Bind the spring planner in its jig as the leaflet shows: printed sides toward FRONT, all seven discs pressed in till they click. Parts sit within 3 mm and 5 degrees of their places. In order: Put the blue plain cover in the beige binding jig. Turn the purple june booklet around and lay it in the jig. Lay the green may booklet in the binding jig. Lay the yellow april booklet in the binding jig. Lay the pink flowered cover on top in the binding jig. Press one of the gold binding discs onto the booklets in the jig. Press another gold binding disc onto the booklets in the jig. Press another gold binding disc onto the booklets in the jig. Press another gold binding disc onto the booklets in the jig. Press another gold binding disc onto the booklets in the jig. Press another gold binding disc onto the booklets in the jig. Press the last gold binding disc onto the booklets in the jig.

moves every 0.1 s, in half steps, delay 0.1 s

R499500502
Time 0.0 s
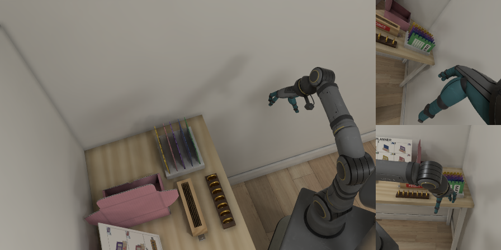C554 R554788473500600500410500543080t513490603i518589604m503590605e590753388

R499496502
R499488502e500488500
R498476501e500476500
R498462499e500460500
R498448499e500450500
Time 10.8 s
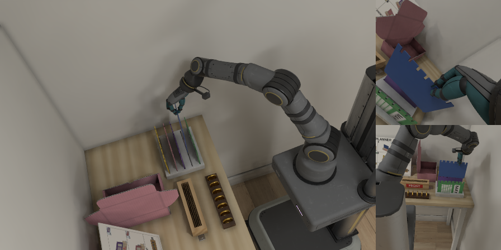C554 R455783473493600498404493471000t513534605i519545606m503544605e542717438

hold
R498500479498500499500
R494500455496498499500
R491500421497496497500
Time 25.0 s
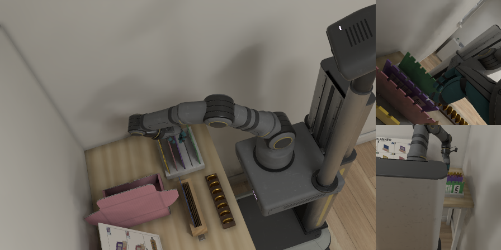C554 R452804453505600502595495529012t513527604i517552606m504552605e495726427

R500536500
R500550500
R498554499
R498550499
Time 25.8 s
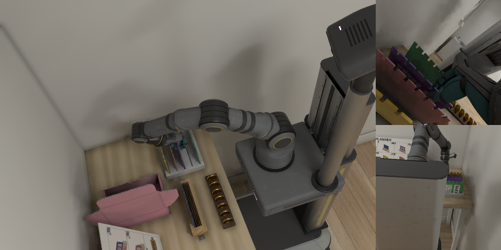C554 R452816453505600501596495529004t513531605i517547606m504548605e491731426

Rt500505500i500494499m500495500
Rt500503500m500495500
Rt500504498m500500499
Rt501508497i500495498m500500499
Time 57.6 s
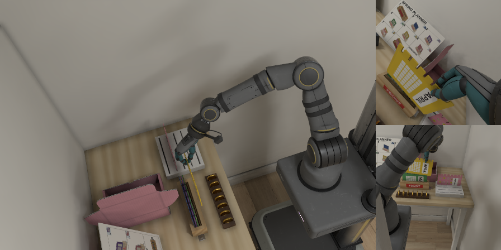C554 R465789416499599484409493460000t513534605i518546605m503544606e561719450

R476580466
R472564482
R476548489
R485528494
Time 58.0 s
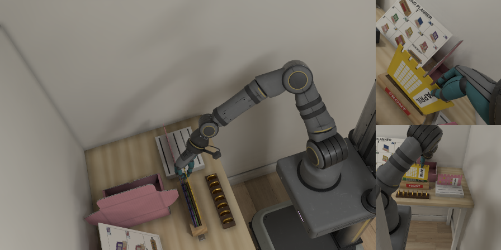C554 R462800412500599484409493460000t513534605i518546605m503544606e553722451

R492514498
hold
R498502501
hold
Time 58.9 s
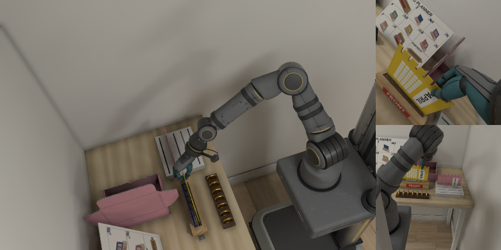C554 R461802412499599483408492460000t513534605i518546605m503544606e552723451

R500518500
R498516499i500495499m500495498
hold
hold
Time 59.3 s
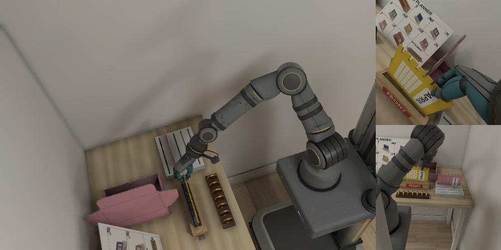C554 R461805412498598483408492461000t513534605i518546606m503544606e551724452

R500502500
hold
hold
hold
R500506500496498501500
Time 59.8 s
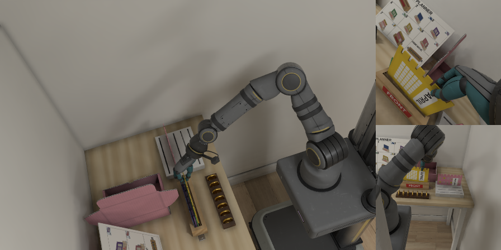C554 R461805412498599483408492461000t513534605i518546606m503544606e551724452

R500512500494498500500
R501518498496498501500
R501520496499498502500
R502518492505498504500
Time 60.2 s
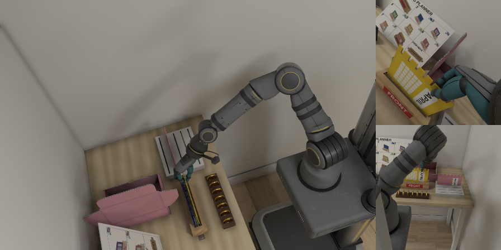C554 R461807412498598481409490460000t513534605i518546606m503544606e550727454

R503516488512500503500
R503512488512500503500
R503510488512500503500
R502508492
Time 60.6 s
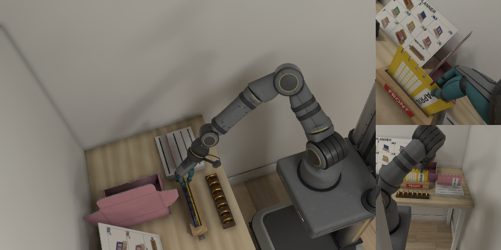C554 R461809410497599485409491459000t513534605i518546606m503544606e549725451

R501506496
hold
hold
hold
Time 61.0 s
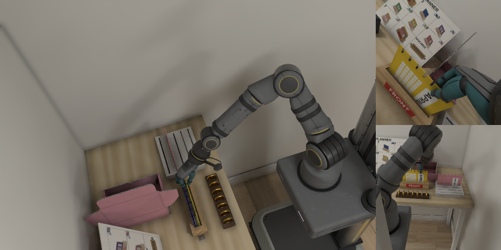C554 R462810409495599488409491459000t513533605i518546606m503544605e548724449

Rt500506498i500498499m500498499
Rt500501500i500501500m500500501
R498502499t500499500m500501500
Rt500499500i500502500m500502500
Rt500498500i500502500m500503500
R499498502t500498499i500503500m500504500
R494484515500502500500t500495500i500505500m500509501
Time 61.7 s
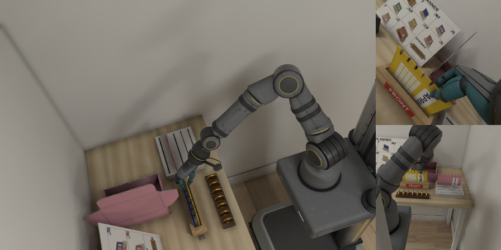C554 R461810410496599488409491459004t513531605i518549606m503546605e548724449

R487472534502502501500t500496500i500504500m500509501
R473468569504506501500t500497500m500504500
R462476601504506501500
R453484626506508500500e501528535
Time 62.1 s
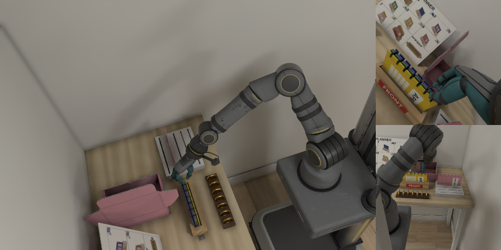C554 R458806418495599489408491461013t513527605i518552606m503553605e550725452

R450490638506510500500e492536535
R447492639506510500500i500499500e487540532
R447494641506510502500e483546531
R447494641508510502500e477550529
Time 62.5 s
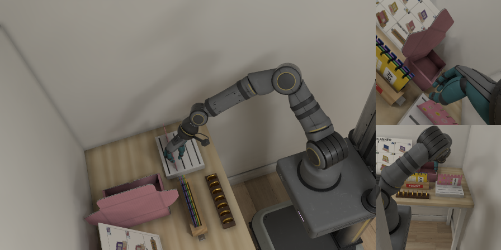C554 R450805440495600493407492465013t513527605i518552606m503553605e548731457

R449494640508510502500e472554526
R452496630508510502500
R458502617506508502500
R467510590506506502500
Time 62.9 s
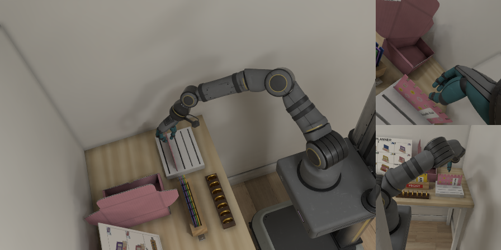C554 R442804461494600496405493470013t513527605i518551606m503553605e544740461

R477516562
R489516534502504501500
R494510515
hold
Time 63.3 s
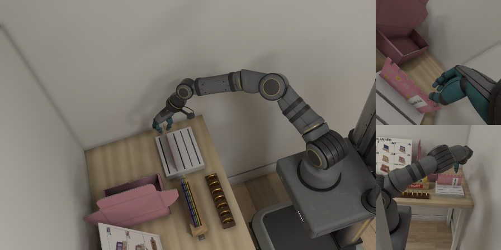C554 R439806468493600498405493471013t513527605i518551606m503553605e541745462

hold
hold
R500514500
R501528498
R501540498
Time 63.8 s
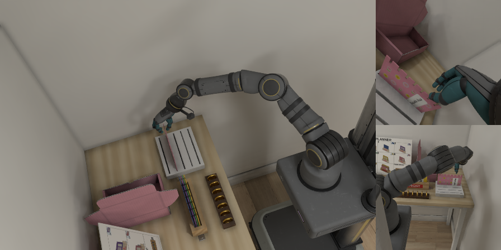C554 R439807469493600498404493472013t513527605i518551606m503553605e541745462

R501542498
R501540498
R500536500t500503500i500496500m501497500
R500528500t500505500i500494500m501495500
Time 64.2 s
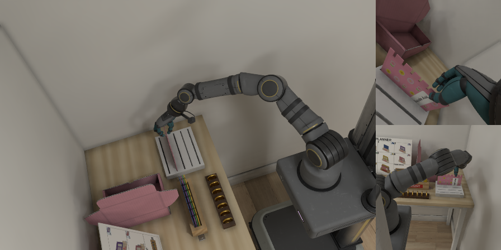C554 R439815469493600498404493472011t513527605i518551606m503552605e540749463

R500516500t500505500i500494500
Rt500505500i499493500m500495500
Rt500505500m500495500
Rt500505500m500495500
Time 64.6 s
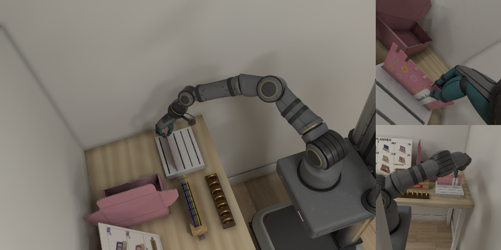C554 R439817469493600498404493472000t513532605i518544606m504546605e540750464

Rt500503499i500497499m500500499
Rt501506497i500494498m500500499
R500498500t501507497
R500478500t501508497i499493497m500498499
R501452498t500508498i499493498
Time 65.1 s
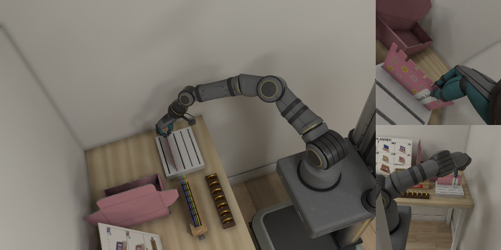C554 R439817469493600498404493472000t513533604i518544606m504545605e540749464

R501418498
R499392498
R498372499
R499366498
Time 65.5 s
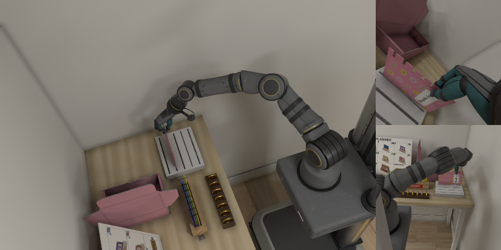C554 R439804469493600498404493472000t513533605i518543606m504545605e542743462

R501382498e501458473
R501408498e500468477
R501442498e498480483
Re498492491
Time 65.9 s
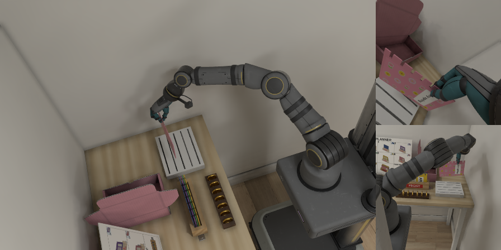C554 R439787469493600498404493472000t512533605i518543606m504545605e542738458

hold
hold
hold
R500498500
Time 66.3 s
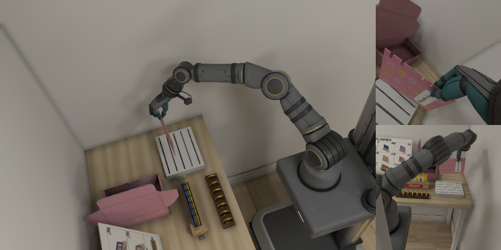C554 R439784469493600498404493472000t512533605i518543606m504545605e542738458

hold
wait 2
R499498502
hold
Rt502508497
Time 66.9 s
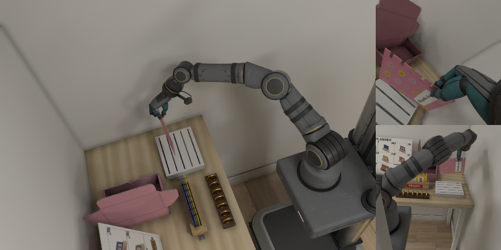C554 R439784469493600498404493472000t512533605i518543606m504545605e542738458

hold
hold
R514500479499502498500
R529500454495504496500
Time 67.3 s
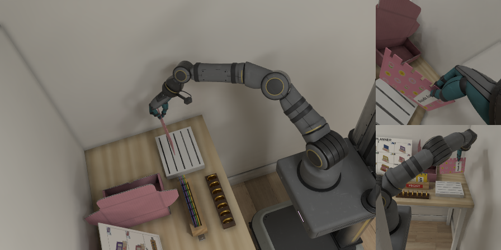C554 R440784468493600498404493472000t513533605i518543606m504545605e542737458

R550498423489506493500
R567498398486508492500
R578500382482508489500
R582502375480508488500
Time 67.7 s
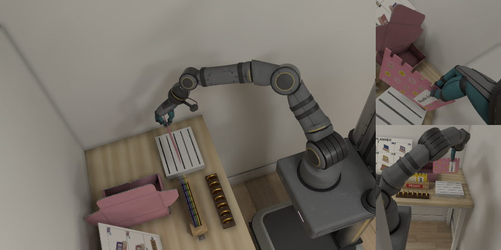C554 R449784455496600492403495476000t513533605i518543606m504545605e552727456

R582502369482508489500
R578502366484508491500
R569504361488506492500
R558510358
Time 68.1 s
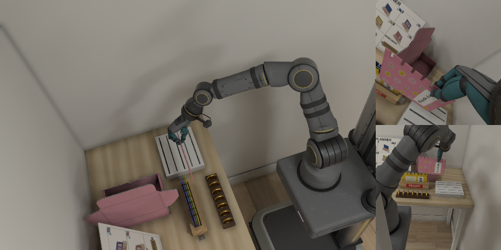C554 R461784434500599483402497481000t513533605i518543606m504545605e561717448

R540532370
R524558388
R501578421
R480582453
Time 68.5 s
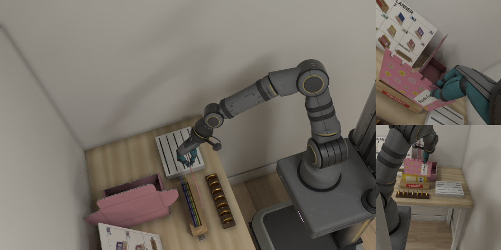C554 R466791415502598482402498481000t513533605i518543606m504545605e561713441

R471572476
R473556486
R483534493
R490518497
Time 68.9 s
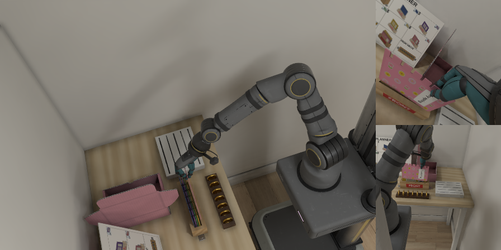C554 R462801412502598481402499481000t513533605i518543606m504545605e553717442

hold
hold
hold
hold
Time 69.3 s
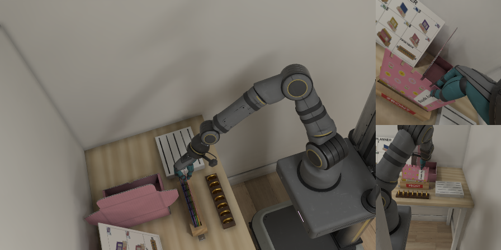C554 R462802412502598481402498481000t513533605i518543606m504545605e553717442

hold
R500504500498498501500
R500506500497498503500
R499508502
R499508502
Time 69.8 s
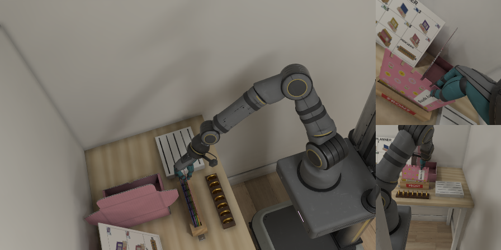C554 R462802412501598481402497480000t513533605i518543606m504545605e552718443

R500510500
R500514500
R500512500
hold
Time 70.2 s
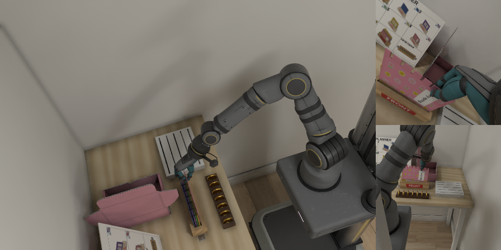C554 R462804412500598480402496480000t513533605i518543606m504545605e552719444

R498504499
hold
hold
hold
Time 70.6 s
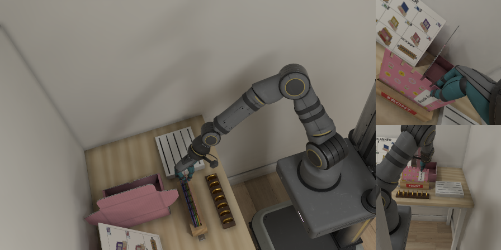C554 R462805412500598480402497480000t513533605i518543606m504545605e551719444

R500506500
R500512500
R501518498
R501520496504500501500
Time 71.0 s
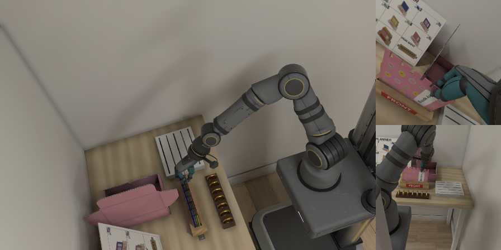C554 R462806412500598480402496480000t513533605i518543606m504545605e551720444

R502520492508500502500
R503514488512500503500
R503512488514500504500
R503510488512500503500
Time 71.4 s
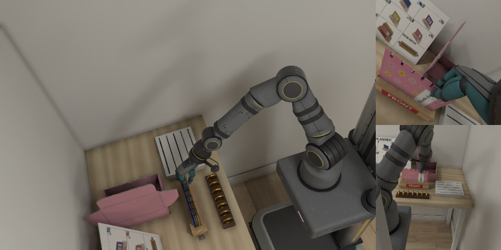C554 R462809410499599485402496480000t513533605i518543606m504545605e549718440

hold
R501506496
hold
hold
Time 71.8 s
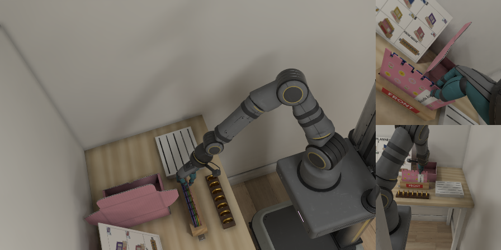C554 R463810410498599488402496480000t513533605i518543606m504545605e549717438

hold
R498500499t501506498i500496498m500499500
R498498499t500502499i500499499
Rt500499500i500501500m500501500
Rt500499500i500501501m500502500
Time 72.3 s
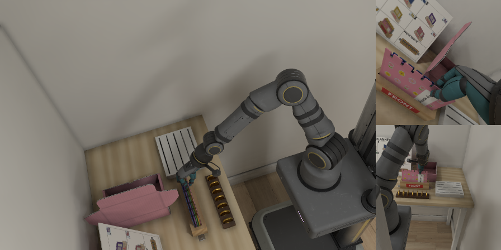C554 R463810410498599488402496480000t513532605i518543606m504545605e549717437

Rt500498500i500502501m500502500
R501498502500498500500t500498500i500502500m500503500
R506490508502490501500t500495500i499507500m500506500
R513482514502476501500t500495500i499509499m500506500
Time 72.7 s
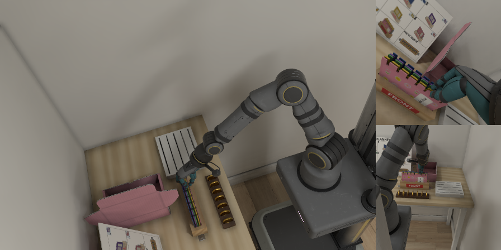C554 R463810410498599488402496479004t512530605i518545606m504548605e549717438

R524482525503456503500i500507500
R531486538503438505500m500502501e538556618
R539492548502424507500i500501500e541578630
R540496550502418509500
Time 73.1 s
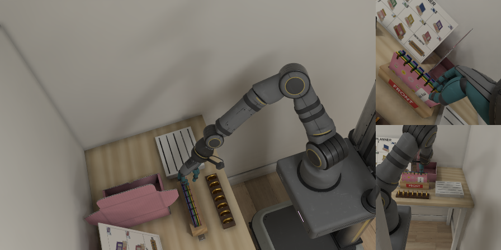C554 R467808414500600490410496457015t512526605i518553606m504553605e554724453

R542502551502414509500
R543508549504412509500
R541514547502412507500
R538520544502412507500
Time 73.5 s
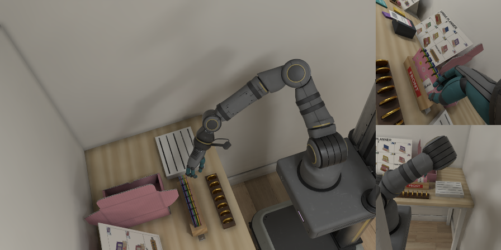C554 R473808421499600492439493421015t513526605i517553606m504553605e558739468

R537526537503414505500
R535532532503414505500
R530540525501414502500e454548500
R526548518502414501500e441538488
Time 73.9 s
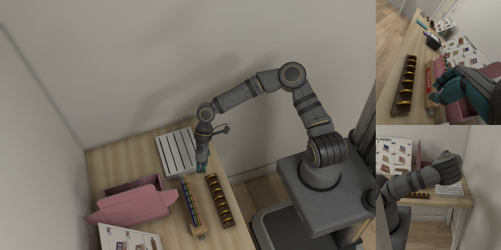C554 R479812428499600493481493402015t513526605i517553606m504553605e555750472

R520562510501422498500e434524476
R515568504501436498500e438522475
R510564501500456500500e449512476
R504552501500474500500e466506480
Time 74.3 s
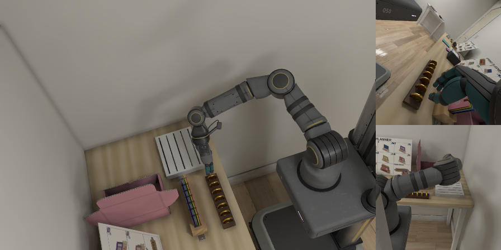C554 R482822430502600493521493403015t513526605i517553606m504553605e546753469

R502534501
R500518500
hold
hold
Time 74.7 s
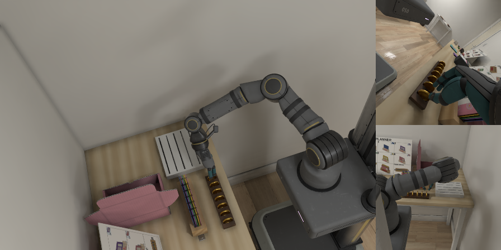C554 R483827430502600493529493405015t513526605i517553606m504553605e543754467

hold
R501516498
R503530497
R503540497
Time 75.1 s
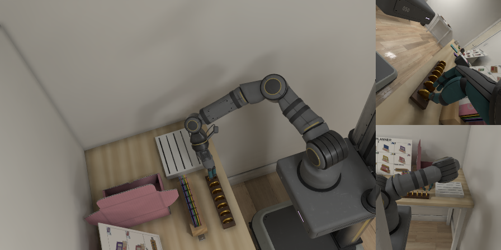C554 R483828430502600493529493404015t513526605i517553606m504553605e543754467

R503540497t500503500i500496500m500497500
R501530498t500506500i500494500m500495500
R501518498502500501500i500493500m500494500
Rt500505500i500493500m500494500
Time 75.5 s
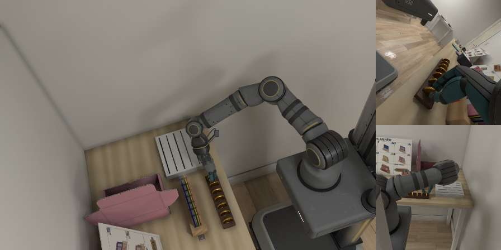C554 R483834429502600493529493404006t513530605i517548606m504549606e542757468

R500502500t500505500i500493500m500494500
Rt500501499i500495499
Rt502515494i499489495m500496497
Rt504530484i498482490m500492494
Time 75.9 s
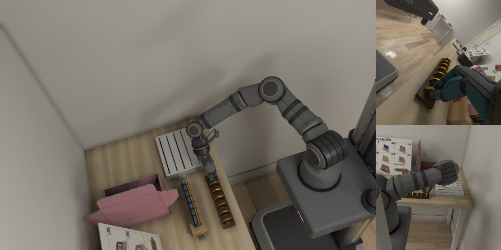C554 R483835429502600494529494404001t512530605i517543606m504544606e542757468

R498496499t506540475i498478486m501490493
R499480498t506538476i498477485m501490494
R496456491t506537477i497475485m500488494
R492430475498500499500t505535478m498487493
